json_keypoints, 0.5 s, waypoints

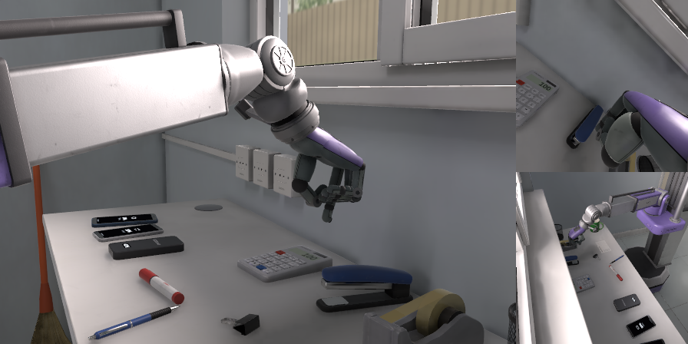R 785 279 139, -1 0 -100, 100 0 -1, 0, tips 22 45 80, 18 50 119, 6 36 87, -8 31 78, -20 32 71. Camera 391 -331 314, 42 89 -16, 91 -43 0
{"arm": {"points": [785.6, 279.2, 258.6, 774.6, 278.8, 138.7, 794.6, 278.8, 138.5], "thumb": [21.5, 45.0, 79.8], "index": [17.7, 50.0, 119.4], "middle": [6.3, 36.4, 86.9], "ring": [-8.5, 31.4, 77.9], "little": [-19.5, 32.3, 71.1]}}

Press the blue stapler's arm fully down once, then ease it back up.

{"arm": {"points": [801.8, 277.7, 220.6, 791.7, 277.4, 100.6, 811.7, 277.4, 100.6], "thumb": [21.3, 45.4, 80.3], "index": [17.5, 49.6, 119.7], "middle": [6.5, 36.0, 86.5], "ring": [-8.5, 31.4, 77.7], "little": [-19.9, 32.3, 71.7]}}
